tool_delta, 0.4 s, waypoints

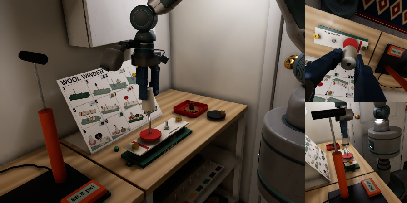R -45 295 798, -7 100 -6, -66 -9 -75, 37. Base. Camera 517, -2 37 93, 100 6 0

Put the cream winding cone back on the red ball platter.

R500500512500500500487 B500500500
